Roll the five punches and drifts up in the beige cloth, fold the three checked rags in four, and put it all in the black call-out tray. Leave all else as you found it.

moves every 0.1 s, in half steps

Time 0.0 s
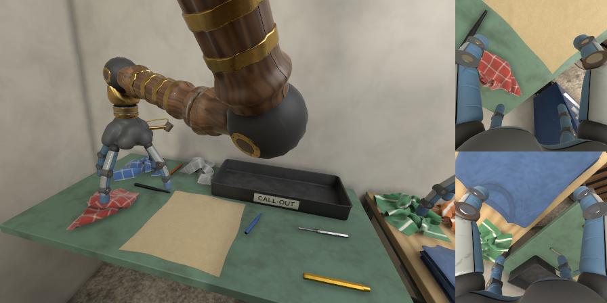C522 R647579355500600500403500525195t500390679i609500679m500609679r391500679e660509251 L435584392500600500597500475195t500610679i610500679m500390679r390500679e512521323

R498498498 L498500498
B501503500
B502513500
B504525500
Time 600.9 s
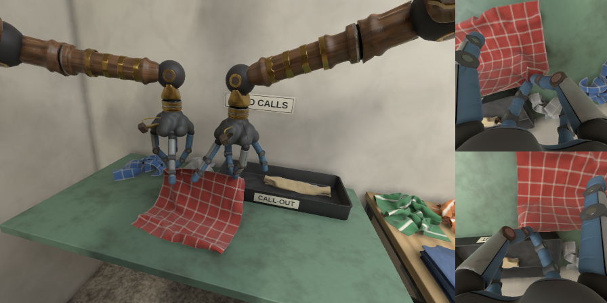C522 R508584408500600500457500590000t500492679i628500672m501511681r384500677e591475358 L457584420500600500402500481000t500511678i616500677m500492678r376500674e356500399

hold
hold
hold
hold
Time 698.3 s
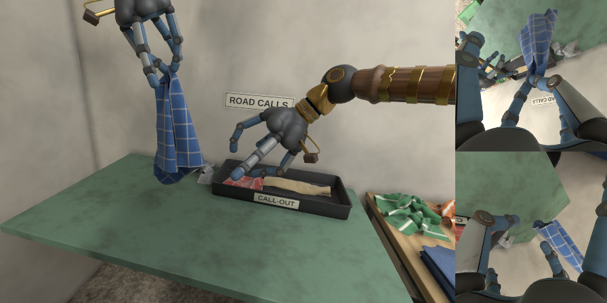C522 R514563386433573514433432530069t500455679i646500658m500544679r357500660e622497292 L461508399536591521407535512000t500508679i616500677m500489679r384500677e332429387

R496504502481520519500e493526490
R496504502481518519500
R494502500479518519500
R494502500479520521500
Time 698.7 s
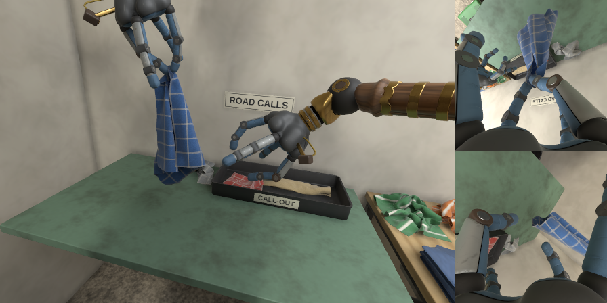C522 R513564386426566514447430548074t500453679i646500658m500547679r357500660e621502289 L461508399536591521407535512000t500508679i616500677m500489679r384500677e332429387

R494504502481520521500
R494504502481518519500
R492502502479518519500
R492502502479520519500e489524489
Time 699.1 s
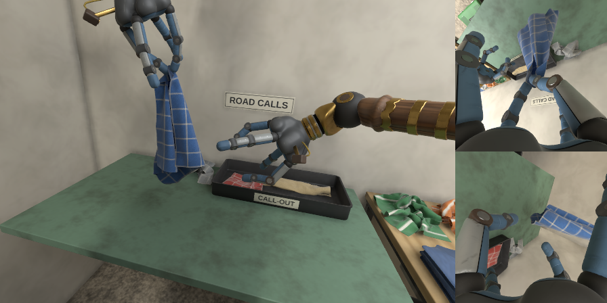C522 R511564387418555516468433568074t500453679i646500658m500547679r357500660e618510285 L461508399536591521407535512000t500508679i616500677m500489679r384500677e332429387

R490504501481520519500e489524487
R490504501481518519500
R490502499479518519500
R490502499479518519500
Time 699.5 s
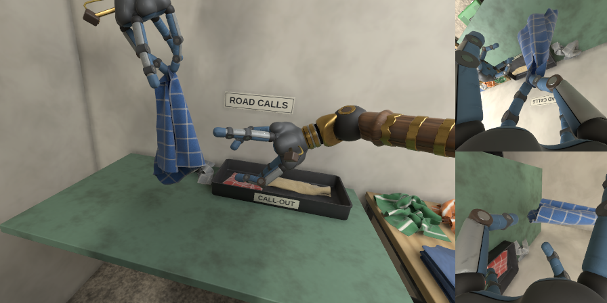C522 R509565388413546520488442581074t500453679i646500658m500547679r357500660e616515281 L461508399536591521407535512000t500508679i616500677m500489679r384500677e332429387

R488502501479518521500
R486504503477516519500
R482504505477512519500e488520507
R480502505475510521500
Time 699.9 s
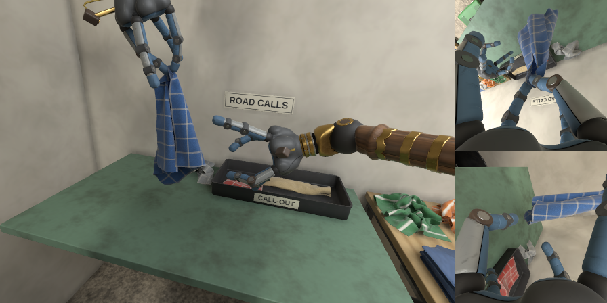C522 R506565389409536522505458590074t500453679i646500658m500547679r357500660e613521279 L461508399536591521407535512000t500508679i616500677m500489679r384500677e332429387

R476502507475510521500
R474504507475510519500
R470502506475508519500
R468502506475508519500
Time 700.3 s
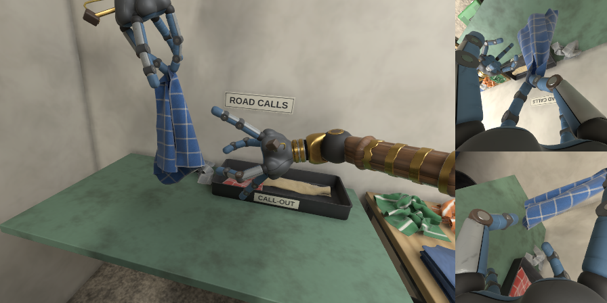C522 R500566391406527522517478596074t500453679i646500658m500547679r357500660e609526282 L461508399536591521407535512000t500508679i616500677m500489679r384500677e332429387

R466502506473510519500
R468502506475510519500e481522513
R474502507481508515500e485518511
R482500503487506511500e488514507
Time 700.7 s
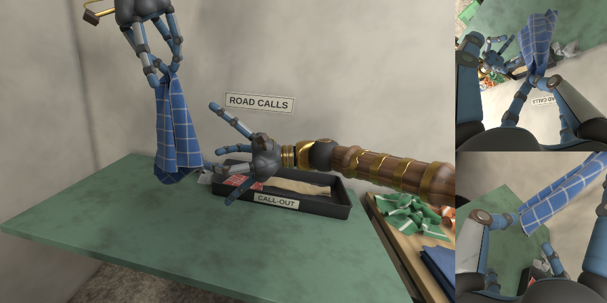C522 R494566393405520524524496597074t500453679i646500658m500547679r357500660e605531284 L461508399536591521407535512000t500508679i616500677m500489679r384500677e332429387

R490498499e492508504
hold
R500500498500500500500
hold
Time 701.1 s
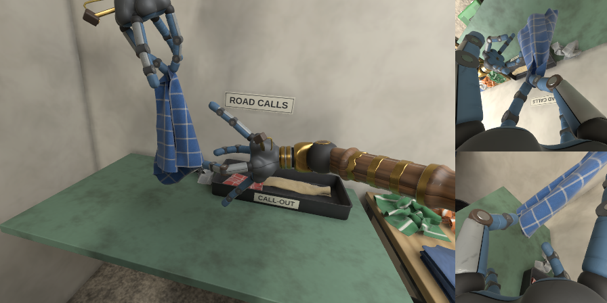C522 R493566393405518525525500597074t500453679i646500658m500547679r357500660e604532284 L461508399536591521407535512000t500508679i616500677m500489679r384500677e332429387

R498498498t500503500m500498500r497500497
R494500498t500506500m500495500
R488500499
R480502503m500495500r497500497
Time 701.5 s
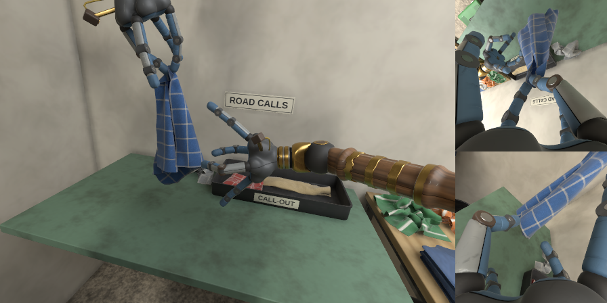C522 R491567393405518525525500597065t500458679i646500658m500543679r357500661e604532284 L461508399536591521407535512000t500508679i616500677m500489679r384500677e332429387

R474504505t500504499i499500501m500495499r498500498
R470504504t500501500i501500500m500498500r497500497
R470504502r495500496
R472504502t500499500
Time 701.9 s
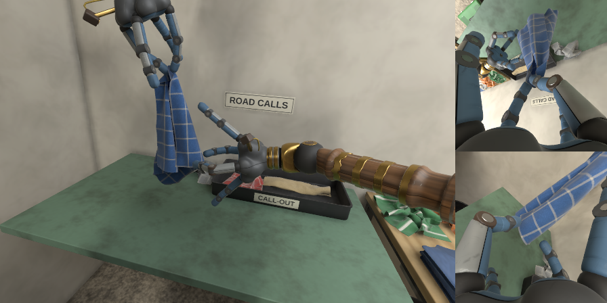C522 R484568395405518525525500597061t500460679i646500658m500540679r356500660e602534287 L461508399536591521407535512000t500508679i616500677m500489679r384500677e332429387

R474502505
R478502503r499500499e495502520
R484502501
hold
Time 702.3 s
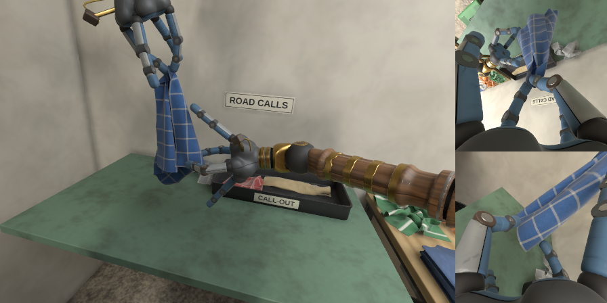C522 R480569396405518525525500597061t500460679i645500658m500540679r354500657e601535291 L461508399536591521407535512000t500508679i616500677m500489679r384500677e332429387

hold
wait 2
Rt500502500m500498500
Rt500504500m500496500
Rt500504500m500495500
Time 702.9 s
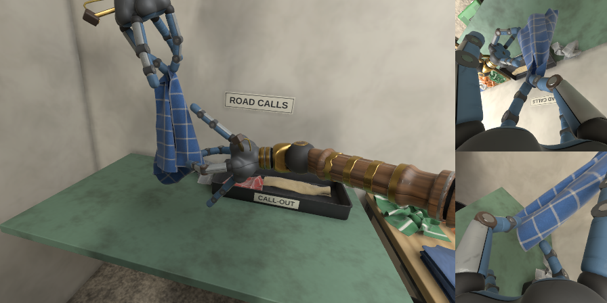C522 R480569396405518525525500597056t500462679i645500658m500538679r354500657e600535291 L461508399536591521407535512000t500508679i616500677m500489679r384500677e332429387

Rt500504500m500495500
Rt500504500m500495500
Rt500504500m500495500
Rt500504500m500495500
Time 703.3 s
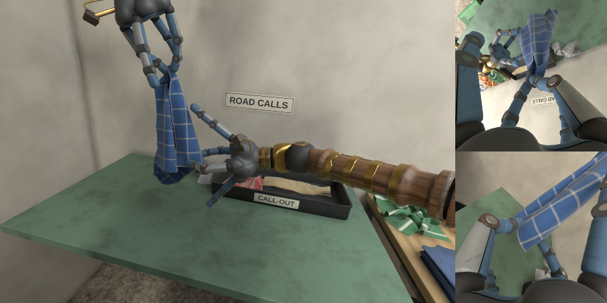C522 R480569396405518525525500597046t500467679i645500658m500532679r354500657e600535291 L461508399536591521407535512000t500508679i616500677m500489679r384500677e332429387

Rt500504500m500495500
Rt500504500m500495500
Rt500504500m500495500
Rt500504500m500495500
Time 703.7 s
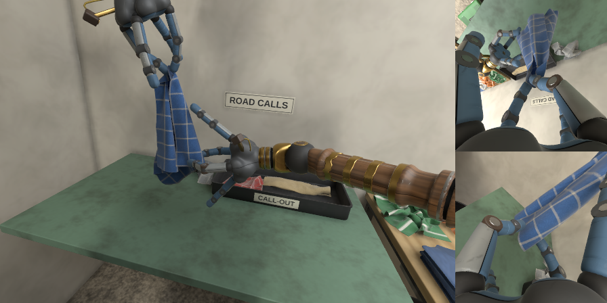C522 R480569396405518525525500597037t500471679i645500658m500528679r354500657e600535291 L461508399536591521407535512000t500508679i616500677m500489679r384500677e332429387

Rt500504500m500495500
Rt500504500m500495500
Rt500504500m500495500
Rt500505500m500495500
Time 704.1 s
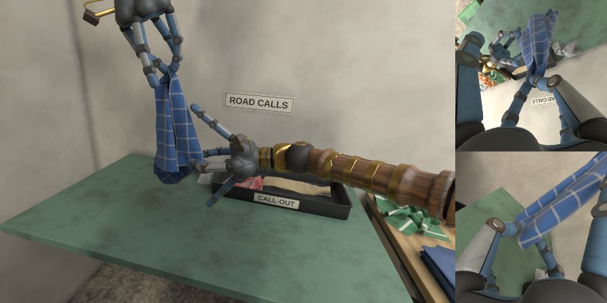C522 R480569396405518525525500597025t500477679i645500658m500521679r354500657e600535291 L461508399536591521407535512000t500508679i616500677m500489679r384500677e332429387

Rt500505500m500494500
Rt500505500m500494500
Rt500505500m500494499
Rt500505500m500494499
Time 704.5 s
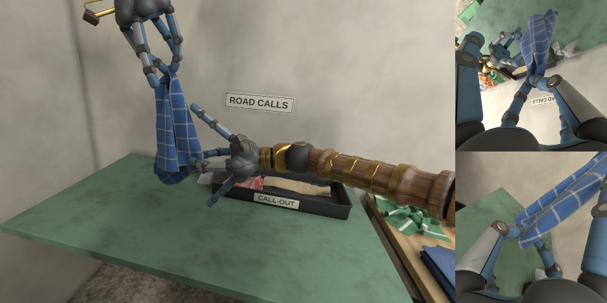C522 R480569396405518525525500597012t500483679i645500658m500515679r354500657e600535291 L461508399536591521407535512000t500508679i616500677m500489679r384500677e332429387

Rt500505500m500494500
Rt500505500
Rt500505500m500495500
Rt500505500m500493501
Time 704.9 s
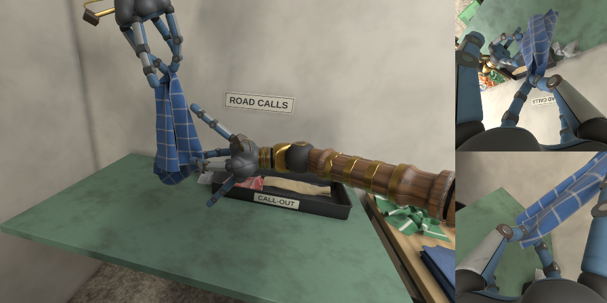C522 R480569396405518525525500597002t500488679i645500658m500510679r354500657e600535291 L461508399536591521407535512000t500508679i616500677m500489679r384500677e332429387

Rt500505500m500493501
Rt500506500m500492500
Rt500507499
Rt500506497m500491496
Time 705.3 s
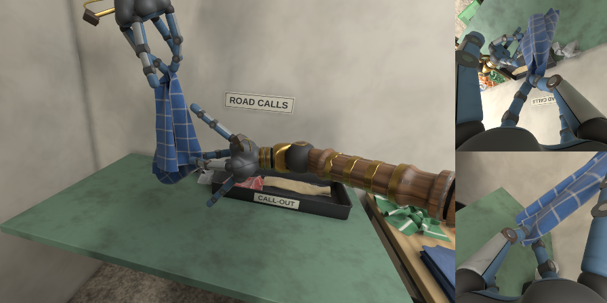C522 R480569396405518525525500597000t500490682i645500658m500509683r354500657e600535291 L461508399536591521407535512000t500508679i616500677m500489679r384500677e332429387

Rt500511494i498500501m500484492r503500503
Rt500515491i494500505m500477488r507500506
Rt500516491i491500507m500476487r507500506
Ri492500506r508500506
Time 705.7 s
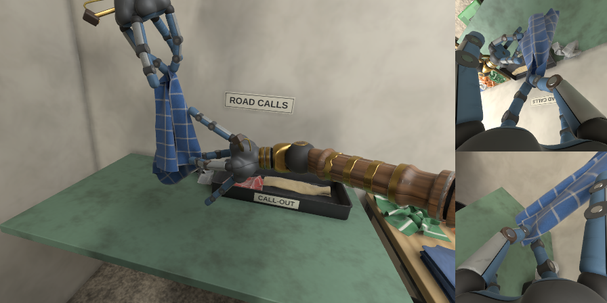C522 R480569396405518525525500597000t500489682i635500667m500508683r360500663e600535291 L461508399536591521407535512000t500508679i616500677m500489679r384500677e332429387

Ri494500504r508500506
Ri498500501r508500506
Rr508500505
Ri503500498r508500505
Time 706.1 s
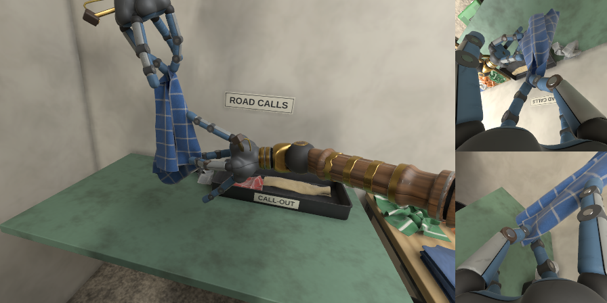C522 R480569396405518525525500597000t500489682i625500673m500508683r368500669e600535291 L461508399536591521407535512000t500508679i616500677m500489679r384500677e332429387

Rr508500505
Ri504500497r508500505
Rr507500504
hold
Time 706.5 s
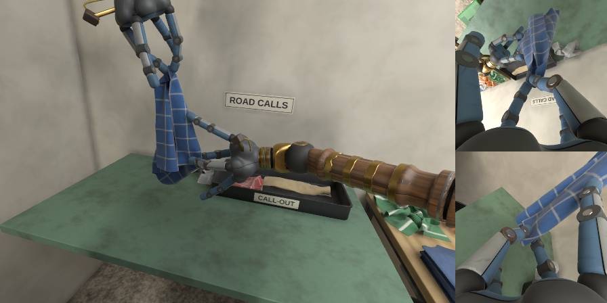C522 R480569396405518525525500597000t500489682i624500674m500508683r378500675e600535291 L461508399536591521407535512000t500508679i616500677m500489679r384500677e332429387

hold
Rr502500501
Rr502500501
hold
Ri506500496
Rr501500500
R502498500498500498500 L498500500
R508494500498500494500r501500500 L494504504500502502500
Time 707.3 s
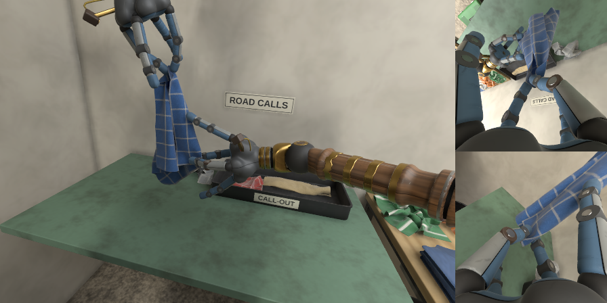C522 R480569396405518525525500597000t500489682i624500674m500508683r382500676e601534291 L461508399536591521407535512000t500508679i616500677m500489679r384500677e332429387

R518488501497500486500r503500501 L487508511498504506500
R526484503495500480500 L483512519497504510500
R530480506493500476500 L481516523497504510500
R530478506493500476500 L483518523495504510500
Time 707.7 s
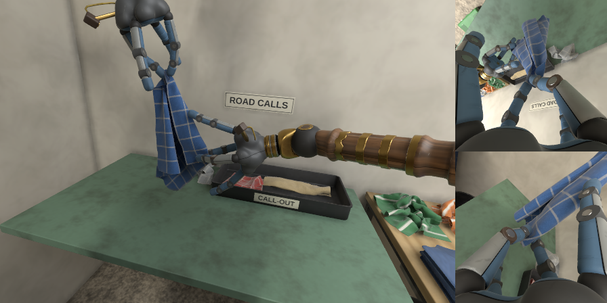C522 R486566397408532524525500597000t500489682i624500674m500508683r384500677e611519298 L457511403532593518405529514000t500508679i616500677m500489679r384500677e332430387

R528476506493500476500e541388560 L483518521495504510500
R526476507493500476500e535382562 L481520521497504510500
R524476507493498476500e522382565 L483520521497504510500
R524476509495498476500 L483522519497504510500
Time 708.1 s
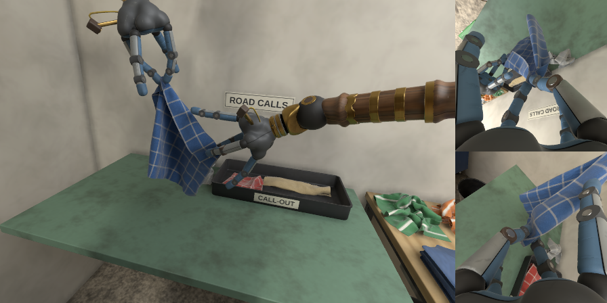C522 R492562399416550521525501597000t500489682i624500674m500508683r385500677e618493311 L453516409525596514404523516000t500508679i616500677m500489679r384500677e333431388

R522476509495500476500 L485522521497504510500
R522476509493500474500 L485522521495504510500e515502513
R520474509493500474500 L485524519495502510500
R519474513493500476500 L487524519497502510500
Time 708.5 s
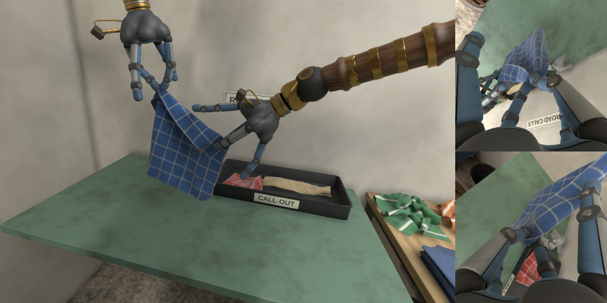C522 R497558401426564519525500597000t500489682i624500674m500508683r385500677e618465324 L450520413519598511403517518000t500508679i616500677m500489679r384500677e336432391

R517474513493500476500 L489526519497504510500
R513472513493498474500e459392554 L491526520495504510500
R511470513493498474500e451396553 L495528518495504510500
R509470513493500476500e449406545 L495530518495502510500
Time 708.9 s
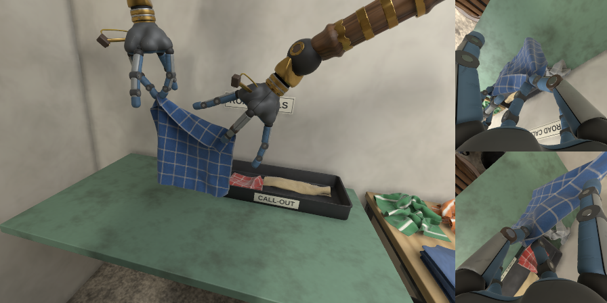C522 R501553404440578515525501597000t500489682i624500674m500508683r385500677e609441335 L448527418512599507403511521000t500509679i616500677m500489679r384500677e340434394

R509470515495500476500e452424537 L495530520495502510500
R509468515493500476500e458448530 L497532518498504508500
R507466516493500474500e464466528 L501532518498504508500
R507466514493500474500e466476528 L501534518495504510500
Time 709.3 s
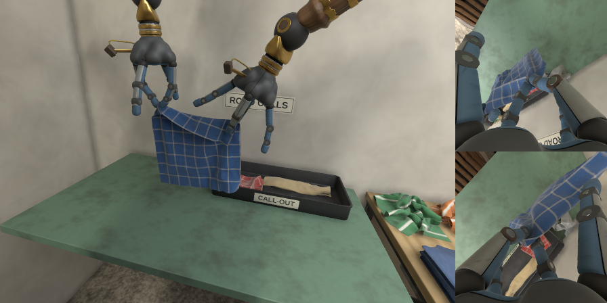C522 R504546408458590510525501597000t500489682i624500674m500508683r385500677e600426342 L447535423505600502403504523000t500509679i616500677m500489679r384500677e345438399

R505470514495500478500e473486524 L501528516496504508500
R501478510497500484500e481496519 L501522510498502506500
R502486504497500490500e489502513 L504512504
L502504500502500502500
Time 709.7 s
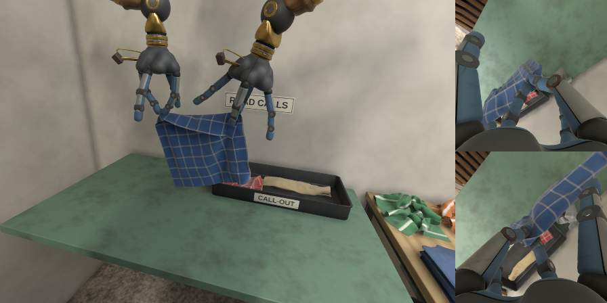C522 R505541411470595507525501597000t500489682i624500674m500508683r385500677e595423345 L447541426501600499403501525000t500509679i616500677m500489679r384500677e350440402

hold
hold
hold
hold
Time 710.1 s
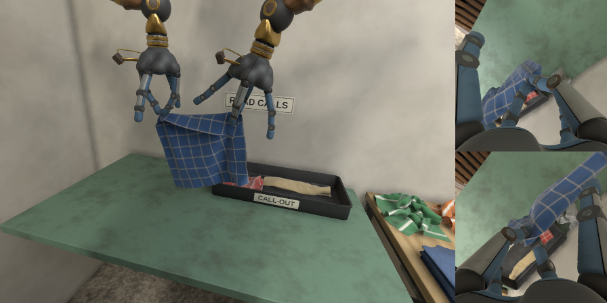C522 R505541411470595507525501597000t500489682i624500674m500508683r385500677e595423345 L447541426500600500403500525000t500509679i616500677m500489679r384500677e350440402

hold
hold
L500498498
hold
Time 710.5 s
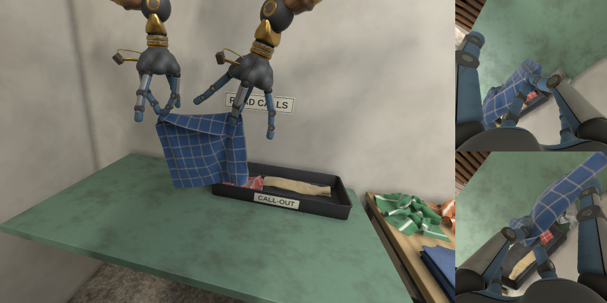C522 R505541411470595507525501597000t500489682i624500674m500508683r385500677e595423345 L447541426500600500403500525000t500509679i616500677m500489679r384500677e350440402

hold
L500498498
hold
hold
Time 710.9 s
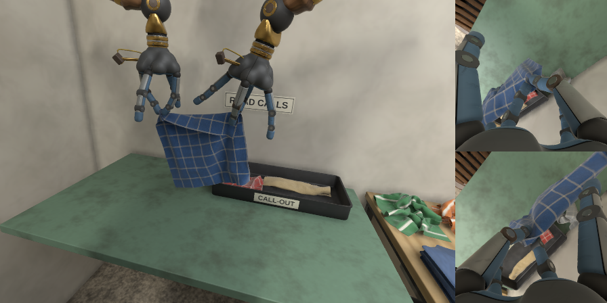C522 R505541411470595507525501597000t500489682i624500674m500508683r385500677e595423345 L447541426500600500403500525000t500509679i616500677m500489679r384500677e350440402

hold
hold
hold
hold
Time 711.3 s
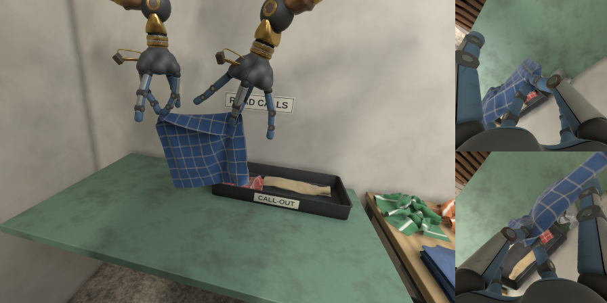C522 R505541411470595507525501597000t500489682i624500674m500508683r385500677e595423345 L447541426500600500403500525000t500509679i616500677m500489679r384500677e350440402

hold
hold
hold
hold
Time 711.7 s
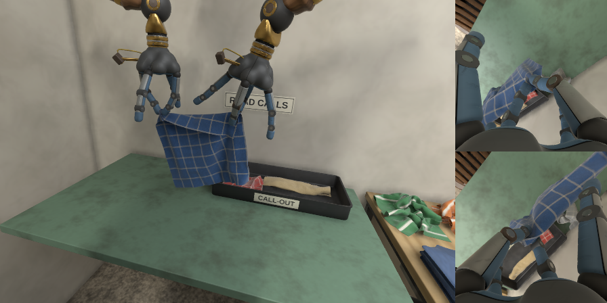C522 R505541411470595507525501597000t500489682i624500674m500508683r385500677e595423345 L447541426500600500403500525000t500509679i616500677m500489679r384500677e350440402

hold
hold
hold
hold
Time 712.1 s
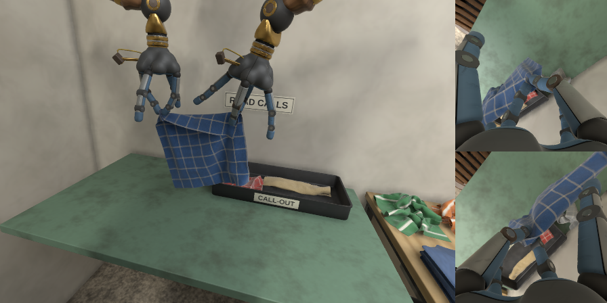C522 R505541411470595507525501597000t500489682i624500674m500508683r385500677e595423345 L447541426500600500403500525000t500509679i616500677m500489679r384500677e350440402

hold
hold
hold
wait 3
R502508502e504522508 L502506502
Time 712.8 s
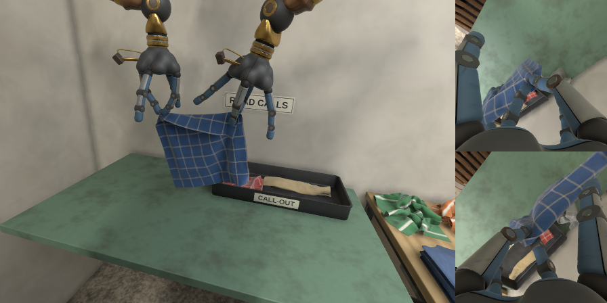C522 R505541411470595507525501597000t500489682i624500674m500508683r385500677e595423345 L447541426500600500403500525000t500509679i616500677m500489679r384500677e350440402

R504518508e505538512 L504516508
R503532512500500498500e507552516 L505532512
R503542514500500496500e499550522 L505544512
R502548508500500496500 L504550508500500500500
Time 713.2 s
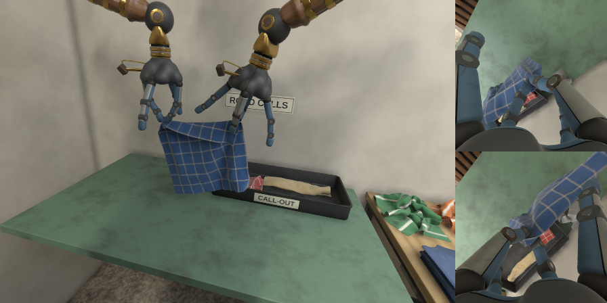C522 R506549414471596507525501597000t500489682i624500674m500508683r385500677e596432348 L448549429500600500403500525000t500509679i616500677m500489679r384500677e352445404

R500550500500500496500 L500550500e513532511
R498548494500500496500 L496548492e512530509
R497548488498500498500 L497546488e506532506
R495546480496500500500 L497546480e502532504
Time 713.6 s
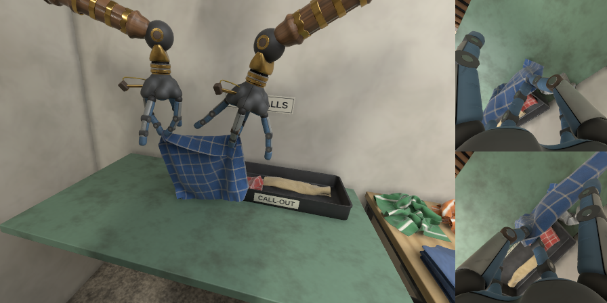C522 R506560413473596505525502597000t500489682i624500674m500508683r385500677e594438352 L448560428500600500403500525000t500509679i616500677m500489679r384500677e353451405

R493542474494500500500 L496542472e498526502
R494540470494498500500 L492540467
R492538467496498500500 L492538465
R490538463496500498500 L492538463
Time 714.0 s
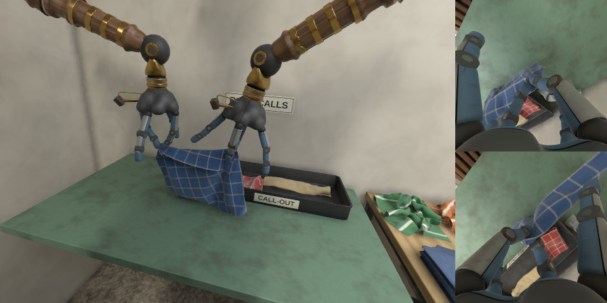C522 R504570407473596501524506597000t500489682i624500674m500508683r385500677e594443354 L446570421500600500403500525000t500509679i616500677m500489679r384500677e352457405

R490538463494500498500e487522515 L490536463
R492538465494498500500 L490538463
R492538465494500500500e500522506 L492538465e500522500
R492536465494500498500 L492536463
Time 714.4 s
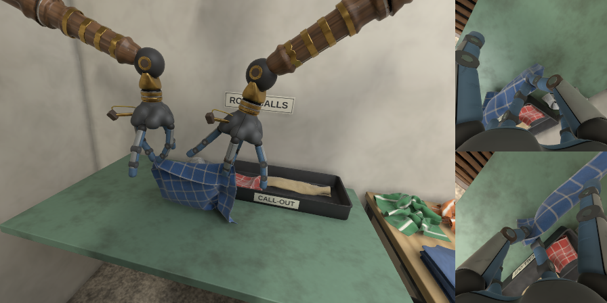C522 R502579399474597496524510597000t500489682i624500674m500508683r385500677e592448357 L444578414500600500403500525000t500509679i616500677m500489679r384500677e351462404

R492536463494498496500 L492534461
R490534461494498498500 L490534459
R488534461494500498500 L490534459
R488532461494500498500 L490534459
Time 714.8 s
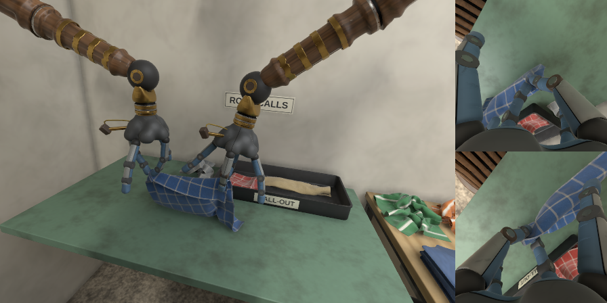C522 R500587391476597492524514596000t500489682i624500674m500508683r385500677e589453359 L442586406500600500403500525000t500509679i616500677m500489679r384500677e349468403

R490532459494498498500e489522511 L490532459
R490532459494498498500 L490530459
R490532459494500498500e498542504 L490530457
R490532459492500498500e508556494 L490530457
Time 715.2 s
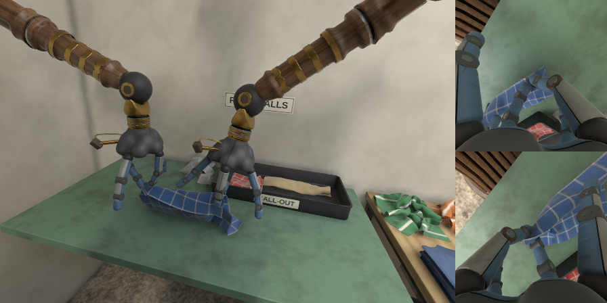C522 R497594382478597487523518596000t500489682i624500674m500508683r385500677e588459361 L440593397500600500403500525000t500509679i616500677m500489679r384500677e348474402

R490530459492498498500e502550498 L490530455
R490530457492498496500e487532509 L490530455
R488530457492500494500 L488528457
R486528457492500494500 L488528457
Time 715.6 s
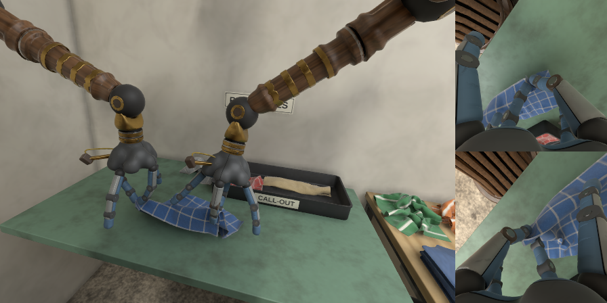C522 R495601373482596481523523594000t500489682i624500674m500508683r385500677e586467362 L437600388500600500403500525000t500509679i616500677m500489679r384500677e346480400

R486526457492498496500e490544503 L488528455e500526494
R488526457490498495500e498558494 L489526453
R490526457490498493500e492548500 L492522458
R492520465492498496500 L494518464
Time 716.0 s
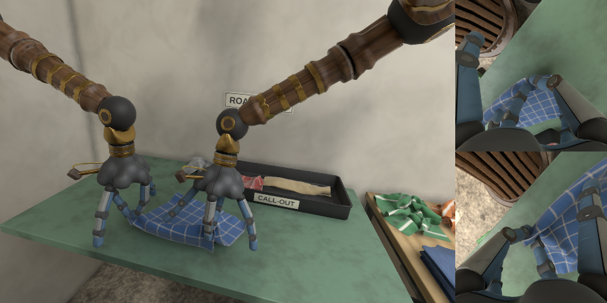C522 R493607364486595474523529593000t500489682i624500674m500508683r385500677e584476363 L435606378500600500403500525000t500509679i616500677m500489679r384500677e345486398

R493512476494500496500 L493512474
R497504488498500498500 L497504486
hold
L500500498
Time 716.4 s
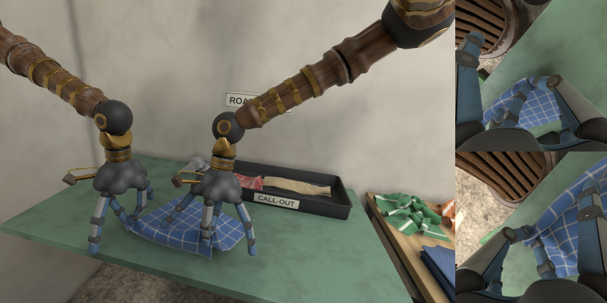C522 R492608362487595472523530593000t500489682i624500674m500508683r385500677e582478363 L434607376500600500403500525000t500509679i616500677m500489679r384500677e345488397

hold
hold
hold
hold
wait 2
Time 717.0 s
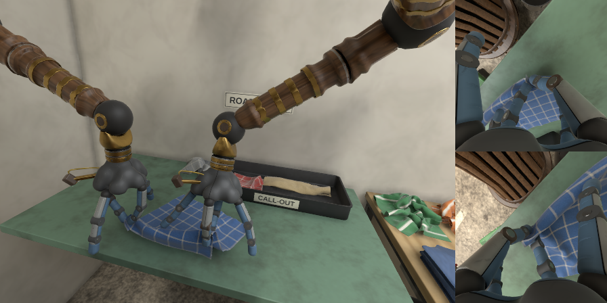C522 R492608362487595472523530593000t500489682i624500674m500508683r385500677e582478363 L434607376500600500403500525000t500509679i616500677m500489679r384500677e345488397

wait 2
R500504498 L502502498
R500510498498500498500 L502508500
R502516500498500496500 L502516502
R504520506498498496500 L502520504
